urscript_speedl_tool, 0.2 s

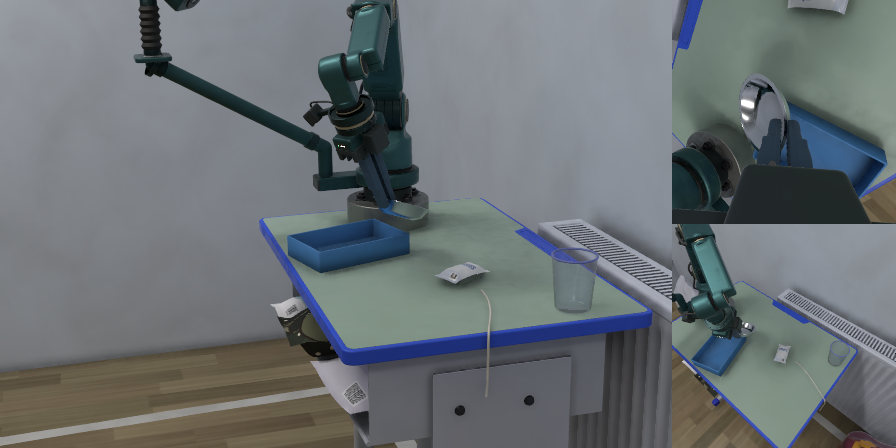R 65 424 1561, 31 91 29, -64 42 -64, 5. Camera 532, -1 29 96, 100 3 0

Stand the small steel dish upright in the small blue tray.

speedl(in_tool([-0.177, 0.066, -0.007, 0.01, 0.27, 0.55]), a=5)
rq_move(255)
